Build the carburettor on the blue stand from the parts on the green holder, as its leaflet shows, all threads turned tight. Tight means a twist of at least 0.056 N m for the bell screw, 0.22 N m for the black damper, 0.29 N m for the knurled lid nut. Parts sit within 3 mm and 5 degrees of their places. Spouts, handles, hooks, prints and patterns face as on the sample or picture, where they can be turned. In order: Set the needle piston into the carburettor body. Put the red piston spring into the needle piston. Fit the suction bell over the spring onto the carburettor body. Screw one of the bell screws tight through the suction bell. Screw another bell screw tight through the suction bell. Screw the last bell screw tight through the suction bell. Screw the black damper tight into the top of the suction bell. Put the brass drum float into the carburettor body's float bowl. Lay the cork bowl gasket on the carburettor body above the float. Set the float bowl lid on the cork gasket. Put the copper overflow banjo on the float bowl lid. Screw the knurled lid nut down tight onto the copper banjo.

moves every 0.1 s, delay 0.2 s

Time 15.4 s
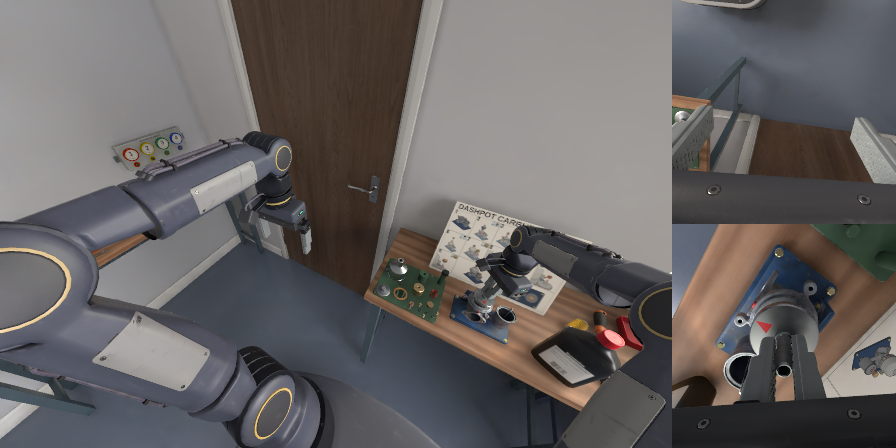C543 R619658339500600500484500599011e601561272 L474607346500600500410500544110e438542276

R499504499
R500505499
R500505499
R500504499
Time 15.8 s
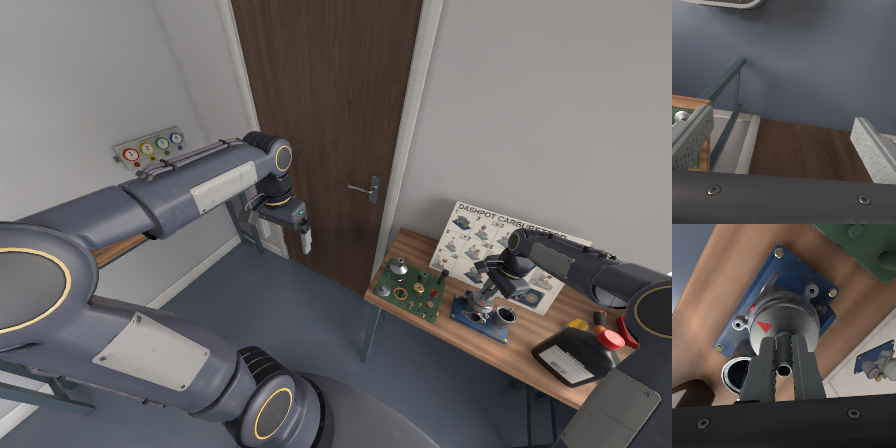C543 R619660339500600500484500599011e601562273 L474607346500600500410500544110e438542276

R499504499
hold
R500499499
hold
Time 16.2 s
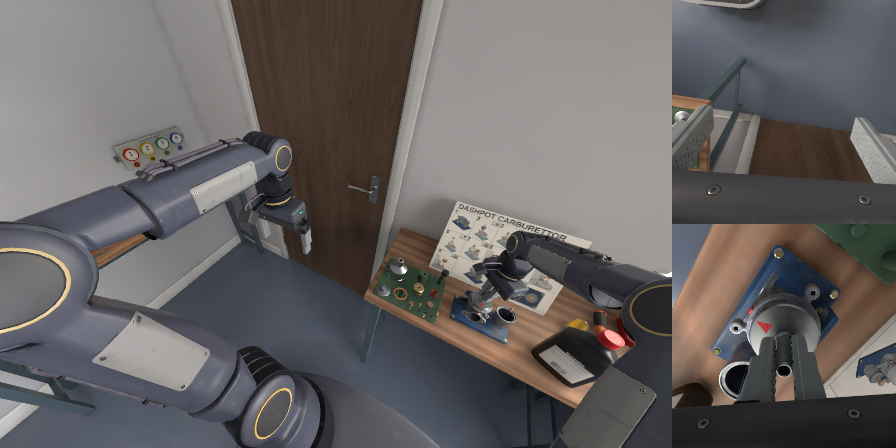C543 R619662339500600500484500599011e602563274 L474607346500600500410500544110e438542276

hold
hold
hold
hold
R499499499500500500517
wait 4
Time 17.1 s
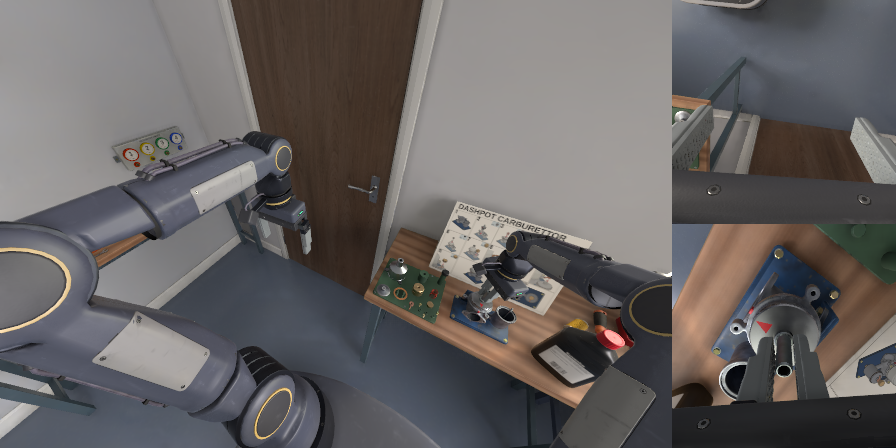C543 R619662339500600500484500599028e602563274 L474607346500600500410500544110e438542276

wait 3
R500481499
R498465500500499500500
R489465505500497500500
R479477510500494500506
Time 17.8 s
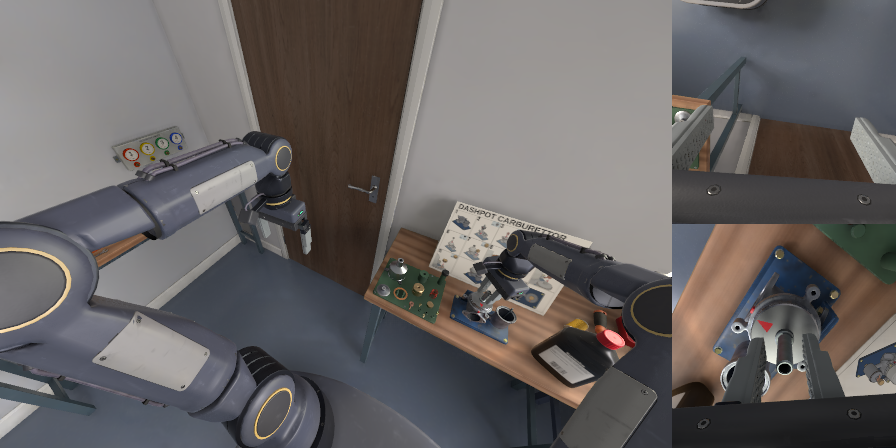C543 R619656339500600500484500599028e600560271 L474607346500600500410500544110e438542276

R472500515500492500500
R469522518500492500500
R468534518500492500500
R470536516500493500500
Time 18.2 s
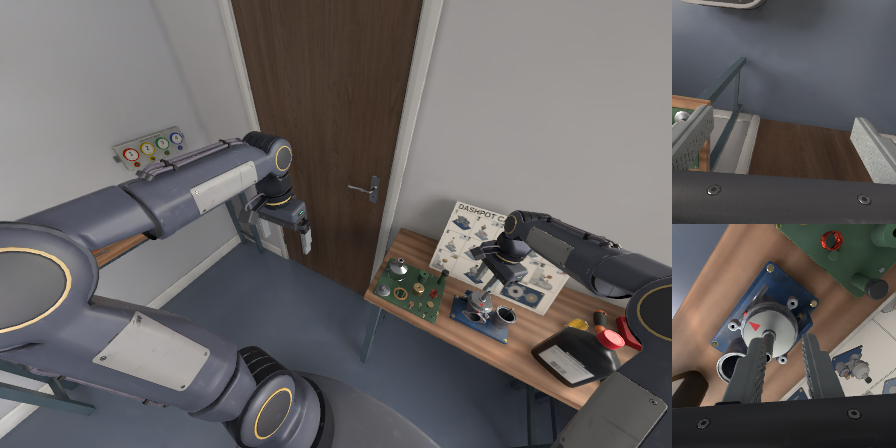C543 R610651345500600500475500597029e596561276 L474607346500600500410500544110e438542277

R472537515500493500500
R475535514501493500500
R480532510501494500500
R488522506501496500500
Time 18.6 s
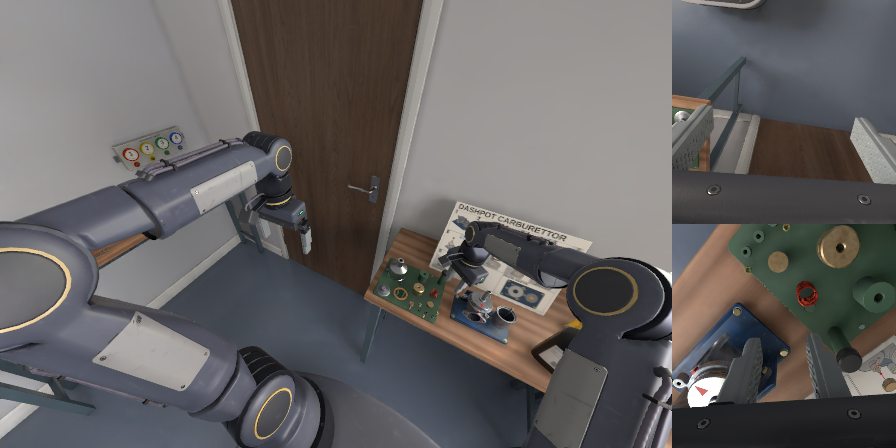C543 R597667352500600500464500593034e592569287 L474607346500600500410500544110e438542276

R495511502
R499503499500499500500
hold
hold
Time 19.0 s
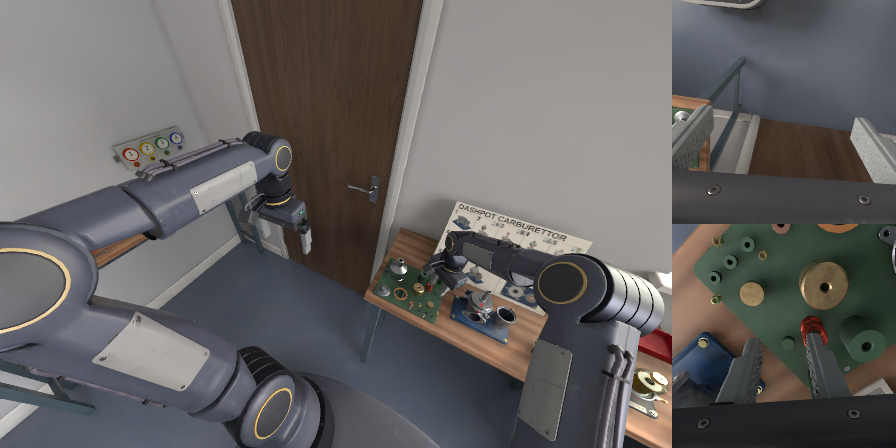C543 R592676355500600500459500591034e591572290 L474607346500600500410500544110e438542276

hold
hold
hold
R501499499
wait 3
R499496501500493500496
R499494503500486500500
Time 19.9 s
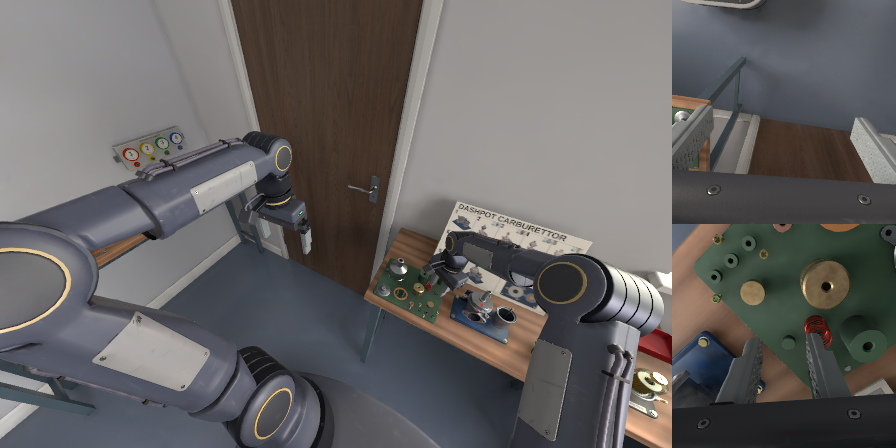C543 R592676355500600500459500591034e591572290 L474607346500600500410500544110e438542276

R498495505500484500500
R497497507500484500500
R497499507500484500500
R498500507500484500500
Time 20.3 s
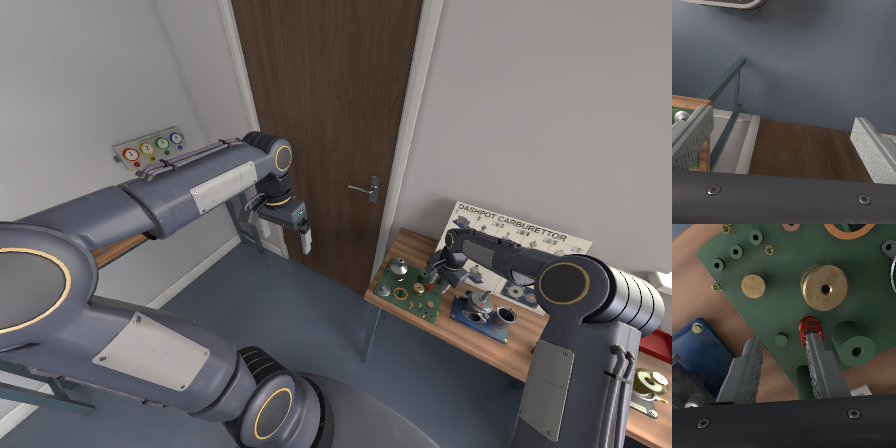C543 R592674357500600500442500581031e592574291 L474607346500600500410500544110e438542276

R498500507501484500500
R497501506501484500500
R498503506500485500500
R498504505500486500500
